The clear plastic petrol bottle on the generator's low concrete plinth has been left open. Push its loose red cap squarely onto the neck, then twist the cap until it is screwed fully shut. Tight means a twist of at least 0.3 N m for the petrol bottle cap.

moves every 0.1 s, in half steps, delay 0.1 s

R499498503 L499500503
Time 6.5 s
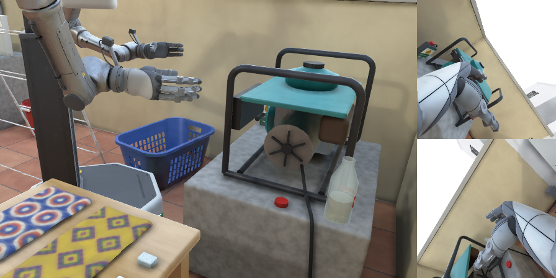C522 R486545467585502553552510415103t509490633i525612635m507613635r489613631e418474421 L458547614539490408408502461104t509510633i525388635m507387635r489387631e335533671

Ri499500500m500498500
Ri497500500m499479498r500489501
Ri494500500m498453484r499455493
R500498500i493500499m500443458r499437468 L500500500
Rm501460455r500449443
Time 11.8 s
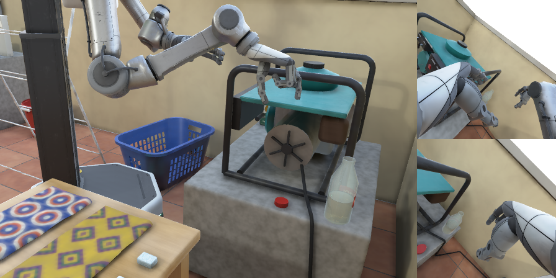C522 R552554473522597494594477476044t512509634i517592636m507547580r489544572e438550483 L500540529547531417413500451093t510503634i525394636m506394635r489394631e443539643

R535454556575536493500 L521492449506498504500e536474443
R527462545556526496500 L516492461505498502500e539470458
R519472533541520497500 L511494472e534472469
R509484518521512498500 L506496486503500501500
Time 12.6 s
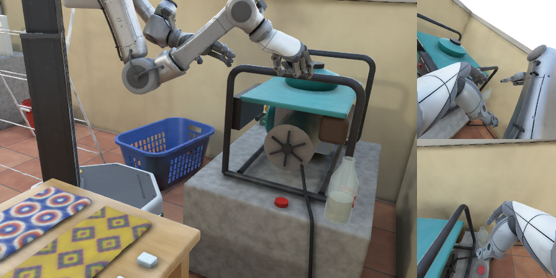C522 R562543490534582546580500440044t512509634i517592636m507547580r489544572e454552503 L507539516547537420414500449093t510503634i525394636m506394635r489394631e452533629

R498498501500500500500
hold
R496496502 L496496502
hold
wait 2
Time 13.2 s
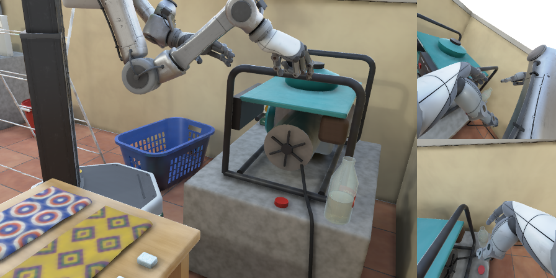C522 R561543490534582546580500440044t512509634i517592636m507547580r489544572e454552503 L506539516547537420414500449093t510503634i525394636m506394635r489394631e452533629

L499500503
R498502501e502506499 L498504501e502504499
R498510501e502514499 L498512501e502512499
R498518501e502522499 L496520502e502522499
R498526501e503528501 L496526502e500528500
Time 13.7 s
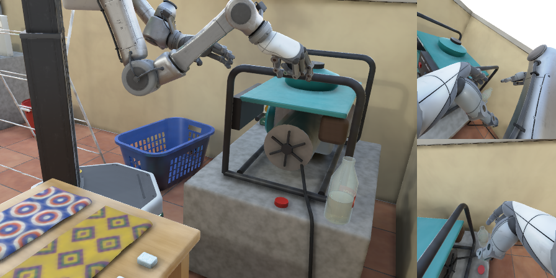C522 R561545490534582546580500440044t512509634i517592636m507547580r489544572e454553503 L507541516547537420414500449093t510503634i525394636m506394635r489394631e453534629

R498532501e503536501 L498532501e502536499
R496538502e502542499 L498538501e502542499
R498544501e500546500 L498546501e500546500
R498552501e496546502 L498552501e497546499
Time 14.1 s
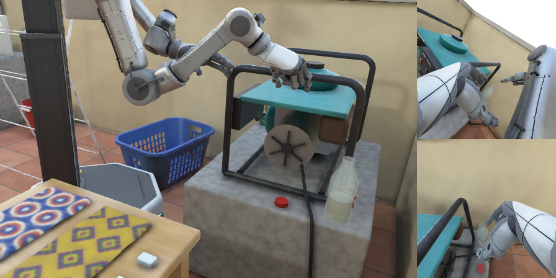C522 R561554490534582546580500440044t512509634i517592636m507547580r489544572e454563503 L507550516547537420414500449093t510503634i525394636m506394635r489394631e452543629

R498552501e495544503 L498552501e497546499
R496546502e498544501 L496546502e498544501
R498538501e502542499 L496540502e500542500
R498538501e502542499 L498540501e502542499
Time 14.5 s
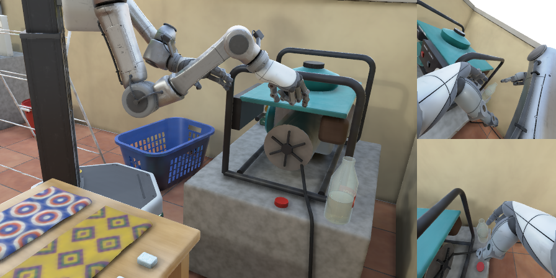C522 R561564490534582546580500440044t512509634i517592636m507547580r489544572e453570503 L506559516547537420414500449093t510503634i525394636m506394635r489394631e452551629

R498540501e502542499 L498540501e502542499
R498542501e501544502 L498542501e502542499
R498540501e503542501 L498540501e502542499
R498536501e502542499 L498538501e502542499
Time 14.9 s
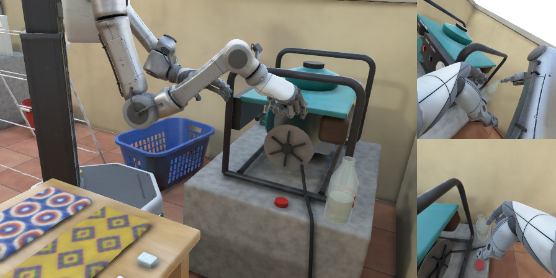C522 R561573490534582546580500440044t512509634i517592636m507547580r489544572e453579503 L507568516547537420414500449093t510503634i525394636m506394635r489394631e452560629

R498538501e502542499 L498540501e500542500
R498540501e500542500 L498540501e500542500
R498540501e500542500 L498540501e500542500
R498538501e502542499 L498538501e502542499
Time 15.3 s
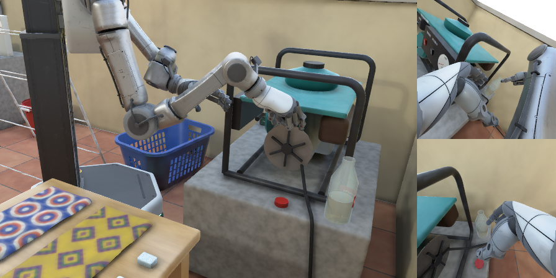C522 R561582490534582546580500440044t512509634i517592636m507547580r489544572e453589503 L507578516547537420414500449093t510503634i525394636m506394635r489394631e452571629

R498540501e500544500 L498542501e500544500
R498542501e500544500 L498542501e500544500
R498540501e500544500 L498542501e502542499
R498538501e503542501 L498538501e502542499
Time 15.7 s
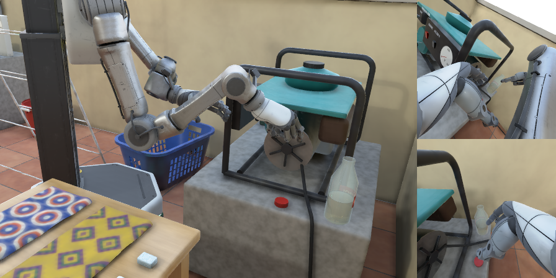C522 R561590490534582546580500440044t512509634i517592636m507547580r489544572e453596503 L507586516547537420414500449093t510503634i525394636m506394635r489394631e452577629

R498540501e501542502 L498542501e500542500
R498540501e500542500 L496542502e500542500
R498538501e500542500 L496540502e502542499
R498540501e500542500 L498540501e502542499
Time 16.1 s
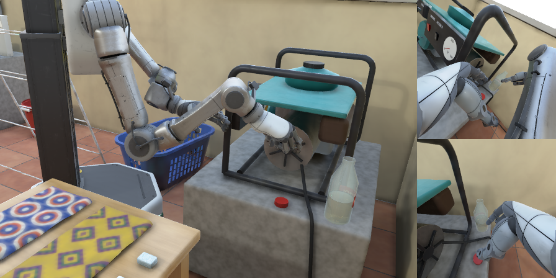C522 R561599490534582546580500440044t512509634i517592636m507547580r489544572e453605503 L506595516547537420414500449093t510503634i525394636m506394635r489394631e452586629

R498538501e500542500 L500538500e502542499
R498540501e500542500 L498540501e502542499
R498540501e500542500 L498540501e500542500
R498540501e500542500 L498542501e500542500
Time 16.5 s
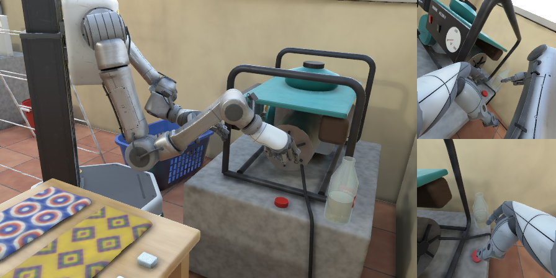C522 R561609490534582546580500440044t512509634i517592636m507547580r489544572e453616503 L506605516547537420414500449093t510503634i525394636m506394635r489394631e452597629

R498538501e500542500 L498540501e500542500
R498536501e503542501 L498538501e502542499
R498540501e501544502 L498540501e500542500
R498542501e500544500 L498540501e502542499
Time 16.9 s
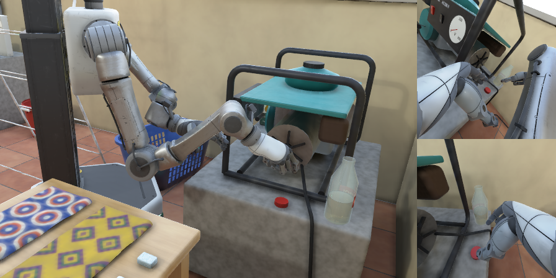C522 R561616490534582546580500440044t512509634i517592636m507547580r489544572e453623503 L506612516547537420414500449093t510503634i525394636m506394635r489394631e452604629

R497540499e502544499 L498540501e502542499
R497540499e502544499 L498542501e500544500
R500540500e502544499 L498542501e500544500
R500536500e504542498 L498536501e502542499
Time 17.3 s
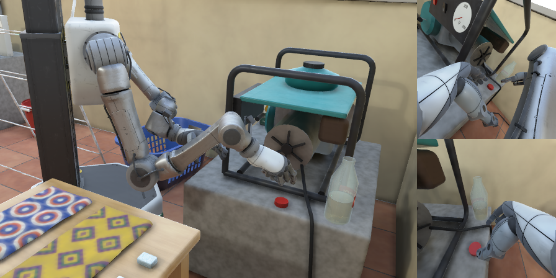C522 R561626490534582546580500440044t512509634i517592636m507547580r489544572e453632503 L506621516547537420414500449093t510503634i525394636m506394635r489394631e452613629

R498528501e507540496 L500528500e504538498
R498520501e504530498 L500522500e504530498
R499512503e503518501 L498514501e502518499
R498504501e501508502
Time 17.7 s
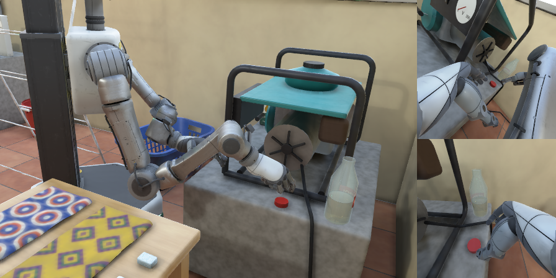C522 R561632490534582546580500440044t512509634i517592636m507547580r489544572e454640502 L507627516547537420414500449093t510503634i525394636m506394635r489394631e453621629

hold
hold
R505506506500492500500t500498500
R510516511500482500500t500502500i499496500
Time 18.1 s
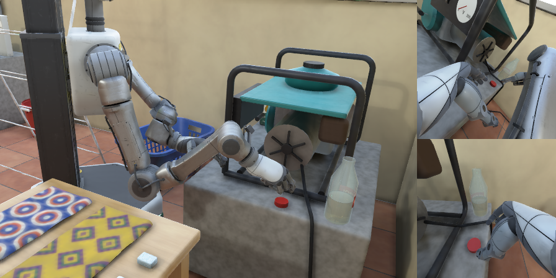C522 R562633490533582547581500442044t512509634i517592636m507547580r489544572e454641502 L506628516547537420414500449093t510503634i525394636m506394635r489394631e453622629

R514524515500474500500i500495500
R518528518500470500500i500496500
R519530520501468497500t500502500
R518528518501466497500t500502500
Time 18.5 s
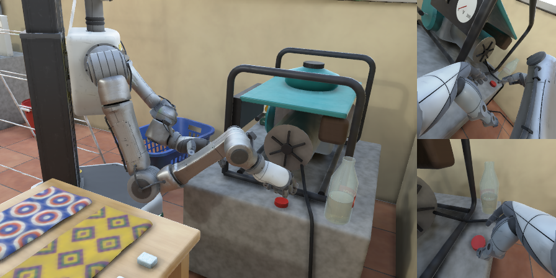C522 R565638494524582552590500457040t512511634i516588636m507547580r489544572e455640498 L506628516547537420414500449093t510503634i525394636m506394635r489394631e453622629

R514526515500470500500t500502500
R511526512500476500500t501502500
R508528512500486500500t500505500i500492500m500500499r500500499
R506530508t500499500i500499500m500500501r500500499
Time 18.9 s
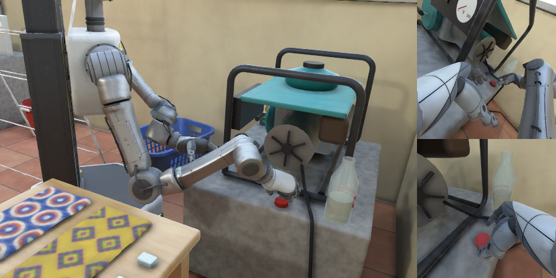C522 R567645497513582556597500476036t513514634i516586636m507547580r489544571e457637492 L506628516547537420414500449093t510503634i525394636m506394635r489394631e453622629

R504528507m500500501r500499500
R500522504t500499500i500504500r500500501
R499512503
R499506503m500500499
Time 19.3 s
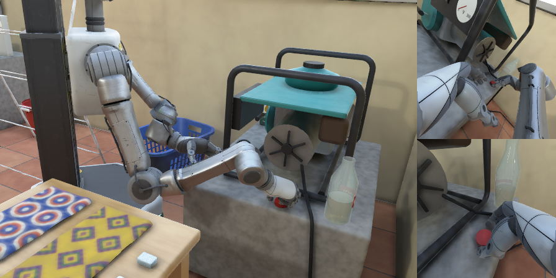C522 R568650498513582556597501476037t512513634i516587636m507547581r489543571e456638493 L506628516547537420414500449093t510503634i525394636m506394635r489394631e453622629

hold
hold
hold
R497500499i500498500
R496502500t501503500i500495500
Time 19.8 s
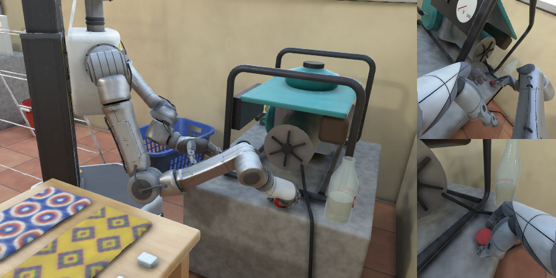C522 R568650498513582556597500476036t513514634i516587636m507547580r489543572e456638493 L506628516547537420414500449093t510503634i525394636m506394635r489394631e453622629

R496502502t501507500i500492500
R498496501t502510500i500490500
R498478501499498498500t502509500i500494500
R500452500499496498500t500501500i500498500
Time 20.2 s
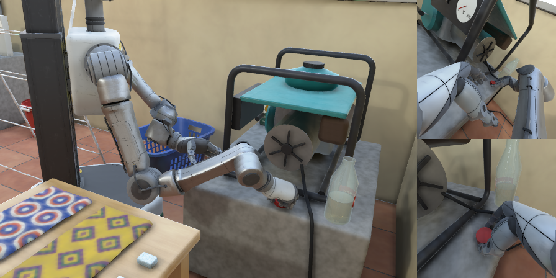C522 R568651498513582556597500476025t514521634i516579636m507547580r489543572e455638493 L506628516547537420414500449093t510503634i525394636m506394635r489394631e453622629

R504422498500494500500t500505499i501490498m500500499r500500498
R511400495500494500500t500513497i502481495m500500497r500500497
R526384489500490500500t501521495i503477493m500500496r500500497
R541376484500484500500t501522495i502479494r500500497
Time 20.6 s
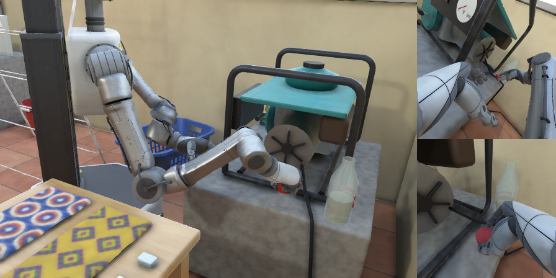C522 R569634497512582556598500480024t514521634i517575635m507547578r489544569e460635489 L506628516547537420414500449093t510503634i525394636m506394635r489394631e453622629

R552376478500482500500t502524494i503478494m500500497r500500497
R556378474502484499500t502524494m500500497r500500497e598414463
R561378474502484499500t502523495i503478494m500500497r500500497e597406471
R565384474500482500500t501522495m500500497r500501497e595396474
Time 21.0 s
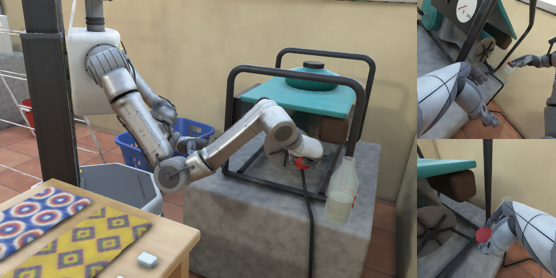C522 R582606492504582558600500494023t514522634i517576635m507547573r489544565e484615479 L506628516547537420414500449093t510503634i525394636m506394635r489394631e453622629

R581404465500482500500t501522495m500500497r500501497
R595430458499482498500t502522495m500500497r500501497
R595466458499482498500t502523495m500501497
R583494464499484498500t502523495r500501498
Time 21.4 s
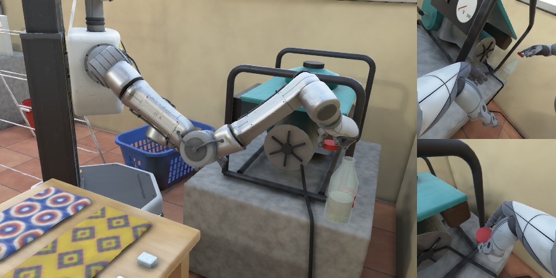C522 R598592485496582558600501507023t514522634i517576635m507547570r489545562e499596476 L506628516547537420414500449093t510503634i525394636m506394635r489394631e453622629

R559512474499490498500t502522495m500501499r500502499
R535516485498496496500t502522495m500501499
R517516494t502523495
R504512500t502523495
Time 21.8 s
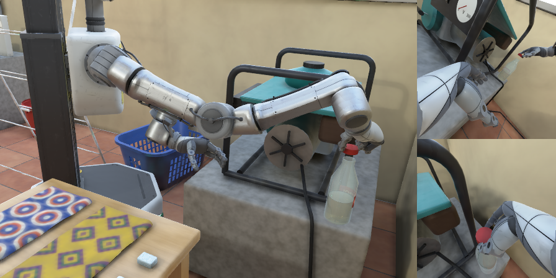C522 R609594480492581558599500514024t514522634i517576635m507549568r489547560e509574477 L506628516547537420414500449093t510503634i525394636m506394635r489394631e453622629

R498506501497500499500t502523495
Rt502522495
Rt502523495
Rt502523495
Rt502523495
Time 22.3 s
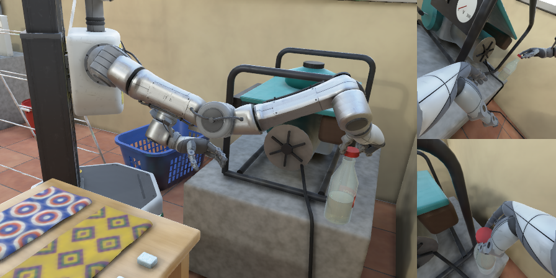C522 R609595480492582557599500514024t514522634i517576635m507549567r489547560e509575477 L506628516547537420414500449093t510503634i525394636m506394635r489394631e453622629

Rt502523495
Rt502523495
Rt501523495
Rt501523495
Rt501523495
R496496502t501523495
Rt501523495
Rt501523495
Rt501523495
R496500502t503533490i505468489
R497504504t503537488i505464486
R497506504t504538487i504463485
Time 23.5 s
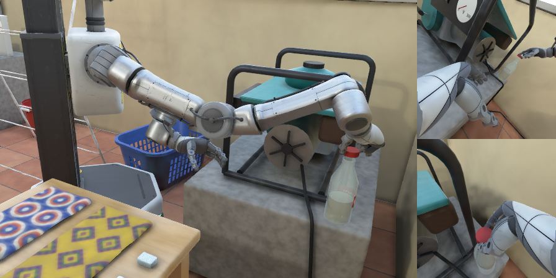C522 R609595480492582557599500514024t514522634i519575635m507549567r489547560e509575477 L506628516547537420414500449093t510503634i525394636m506394635r489394631e453622629

R496508502t504538487
R496508502t504538487
R496508502t504538487
R496506502t504538487
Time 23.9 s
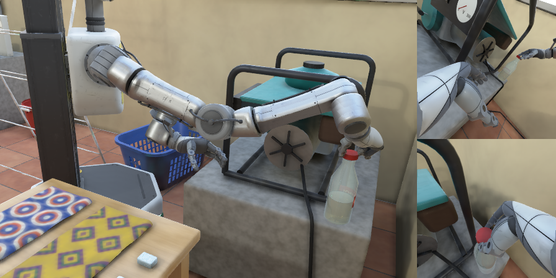C522 R609598481492582557599500514023t514522634i516575635m507549567r489547560e509577478 L506628516547537420414500449093t510503634i525394636m506394635r489394631e453622629

R498506501t504538487
R498508501t504538487
R498508501t504538487
R496508502t504538487
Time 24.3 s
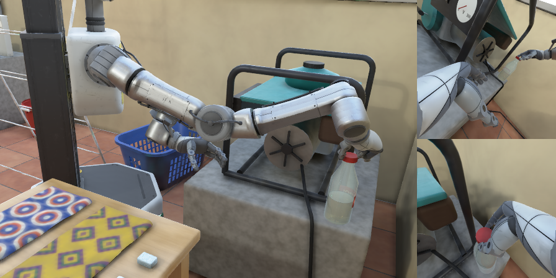C522 R609600481492582557599500514023t514522634i516575635m507549567r489547560e509577478 L506628516547537420414500449093t510503634i525394636m506394635r489394631e453622629

R496506502t504538487
R496506502t504538487
Rt504538487
Rt503538487
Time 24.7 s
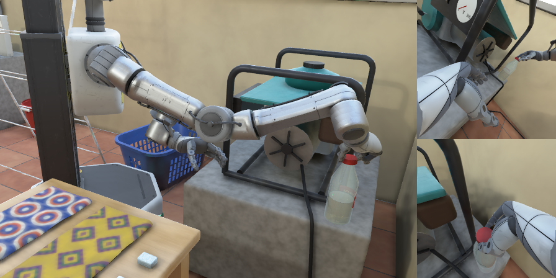C522 R609601481492582557599500514023t514522634i515575635m507549567r489547560e508578478 L506628516547537420414500449093t510503634i525394636m506394635r489394631e453622629

Rt503538487 L500500500
Rt503538487
R496506502t503538487
R496514502t503538487 L498498501
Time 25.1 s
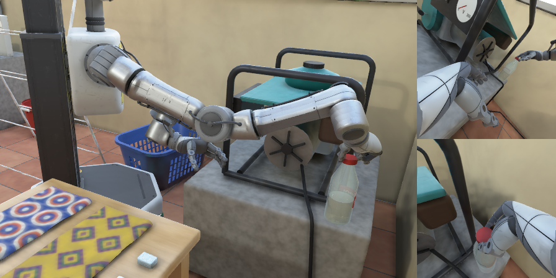C522 R609601481492582557599500514023t514522634i515575635m507549567r489547560e509578478 L506628516547537420414500449093t510503634i525394636m506394635r489394631e453622629

R496518502500510500500t503538487
R494520501500526500500t503538487
R494522501499544503500t504538487i507463485
R492522502499560503500t504538487
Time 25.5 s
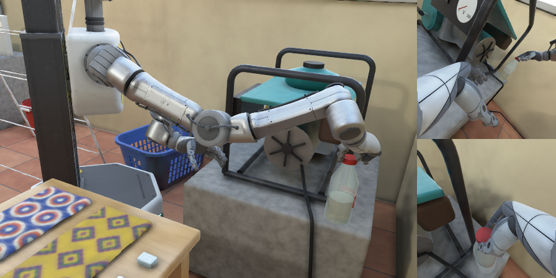C522 R609602480497582557600499506023t514522634i516575635m507549567r489547560e506584477 L506628516547537420414500449093t510503634i525394636m506394635r489394631e453622629

R490522503500568500500t504538487
R488522504500572500500t504538487
R489522505501572502500t504538487e473574557
R489522505501572502500t504537487
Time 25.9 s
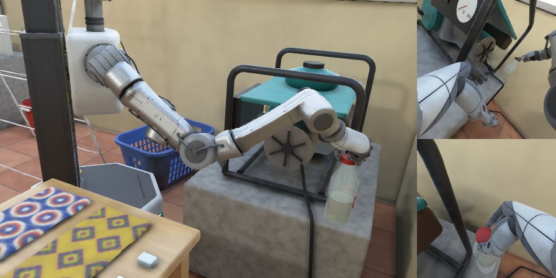C522 R608602480523582553592499462023t514522634i516575635m507549567r489547560e497602481 L506628516547537420414500449093t510503634i525394636m506394635r489394631e453622629

R490522507501572502500t504537487
R491522509499574503500t504537487
R493520508499566503500t504537488e501520551
R495520507499550503500t504537488e502508526
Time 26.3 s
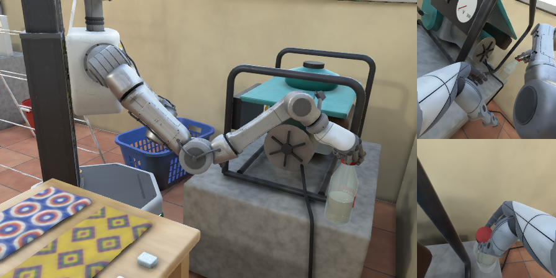C522 R608602480546581536561500421023t514523634i516575635m507549567r489547560e496611494 L506628516547537420414500449093t510503634i525394636m506394635r489394631e453622629

R496516505499532503500t504537488e503502510
R497508504497516504500t504537488e505498504
R499504503t504537488e503496501
Rt504537488
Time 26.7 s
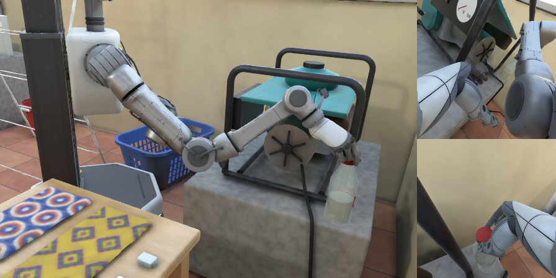C522 R608602480554581522539499408023t514522634i516575635m507549567r489547560e497611498 L506628516547537420414500449093t510503634i525394636m506394635r489394631e453622629

R496504502501500502500t504537488
Rt504537487
Rt504537487
R498498501500500500500t504537487
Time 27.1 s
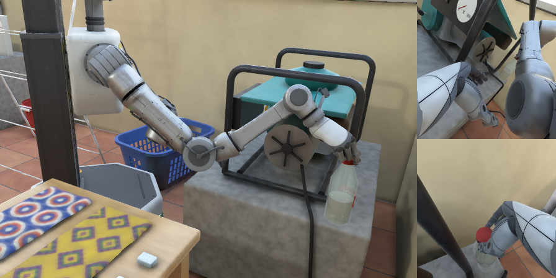C522 R607602481553582523540500408023t514522634i516575635m507549567r489547560e497610498 L506628516547537420414500449093t510503634i525394636m506394635r489394631e453622629

Rt504537488
Rt504537487
R498498501t504538487
R498496501t504538487
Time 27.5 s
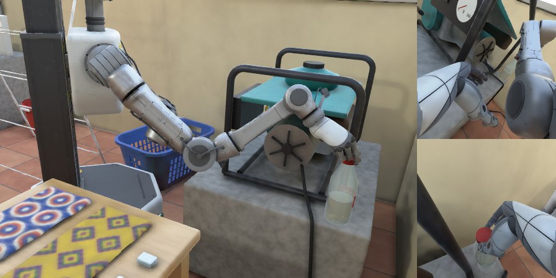C522 R608602481553582523540500408023t514522634i516575635m507549567r489547560e497610498 L506628516547537420414500449093t510503634i525394636m506394635r489394631e453622629

Rt504538487
Rt504538487
Rt504538487
Rt502527493i504473492
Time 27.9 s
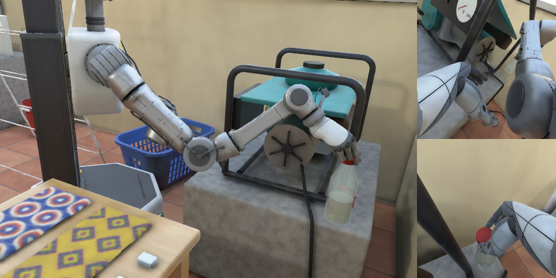C522 R608602481553582523540500408023t514522634i516575635m507549567r489547560e498610498 L506628516547537420414500449093t510503634i525394636m506394635r489394631e453622629

Rt500508499i501492499
Rt500499500i500500499
Ri500500499
Rt500500499i500500499
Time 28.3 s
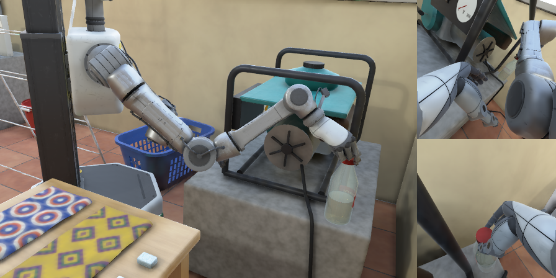C522 R608601481553582523540500408026t514521634i515577635m507549567r489547560e498610498 L506628516547537420414500449093t510503634i525394636m506394635r489394631e453622629

Rt500499500i500500501
Rt499497500i500502501
Rt499495500i501506500m500499504r500498503
Ri501508500m500499506r500497507
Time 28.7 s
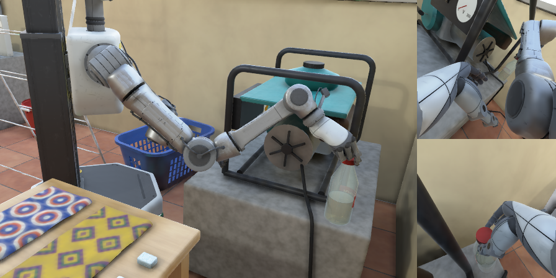C522 R608601481553582523540500408030t513518634i515580636m507549568r489547561e498610498 L506628516547537420414500449093t510503634i525394636m506394635r489394631e453622629

Rt500498500i501506500m500500506r500497507
Ri500502500m500500507r500499506
Rm500500506r500500504
R498498501498496501500t500501500m500499505
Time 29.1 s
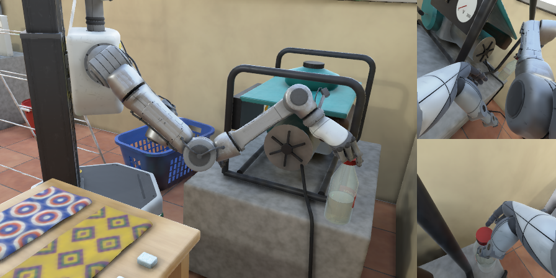C522 R608601481553582523540500408036t513515634i516586635m507548575r489543568e498610498 L506628516547537420414500449093t510503634i525394636m506394635r489394631e453622629

R500502500496478509500
R504504498490456516500r500500501
R506500499482428522500
R507494501475408526500
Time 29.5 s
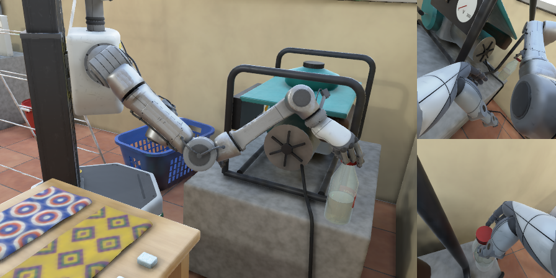C522 R608603481544586527553499415034t513516634i516586635m507547580r489544571e498608494 L506628516547537420414500449093t510503634i525394636m506394635r489394631e453622629

R508490503468398525500
R505490506463396521500
R502492508461396511500
R500494509462394504500
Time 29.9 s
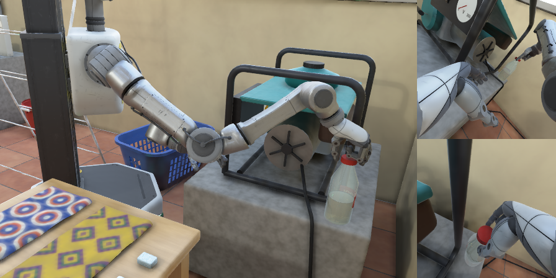C522 R608603481505597522597500477034t513516634i516586635m507547580r489544571e503592479 L506628516547537420414500449093t510503634i525394636m506394635r489394631e453622629

R499496507467394497500
R496494506474400493500
R497494504486416494500
R496494502496436497500
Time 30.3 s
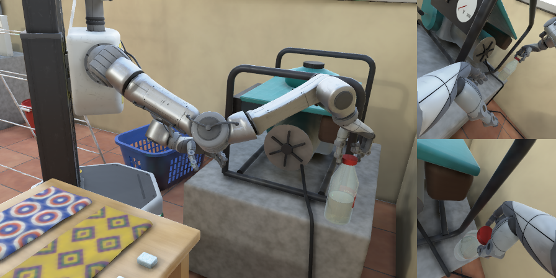C522 R608603482499600500588501547034t513516634i516586635m507547580r489544571e507580476 L506628516547537420414500449093t510503634i525394636m506394635r489394631e453622629

R498496501502460499500
R498494501502480499500
R496496502
R496496502
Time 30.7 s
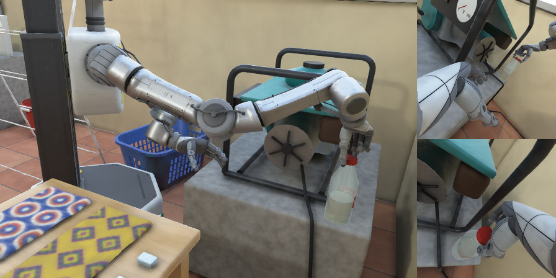C522 R608603482500600500574500567034t513516634i516586635m507547580r489544571e509574477 L506628516547537420414500449093t510503634i525394636m506394635r489394631e453622629

R498498501500500500500
hold
hold
Rt500499500 Lt500501500m500499500
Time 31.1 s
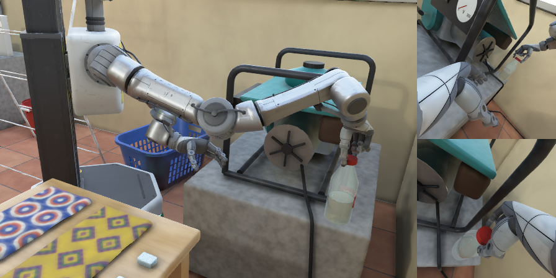C522 R608603482500600500574500568034t513516634i516586635m507547580r489544571e509574477 L506628516547537420414500449093t510504634i525394636m506394635r489394631e453622629

R497494499t500502500i500496500 Lt499503500i500497500m500497500r500497500
R497492499t501506500i500493500
Rt501509501i500490500 Lm500498500
R498496501t501509501i500489500
R498504501t499497500
